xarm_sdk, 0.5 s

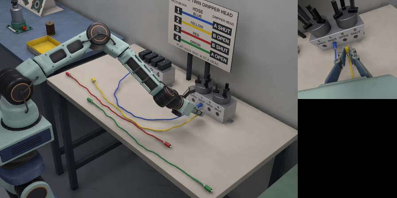R 729 -271 61, 77 -1 -64, -2 -100 0, 14. Base. Camera -407 -1231 1156, 54 62 -57, 75 -66 0
arm.set_servo_cartesian([729.3, -270.9, 61.4, -179.9, -50.3, -1.1])
arm.set_gripper_position(89)
base.move(0.0, 0.0, 0.0)

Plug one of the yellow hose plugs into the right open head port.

arm.set_servo_cartesian([751.1, -269.5, 54.3, -180.4, -50.8, 0.4])
arm.set_gripper_position(0)
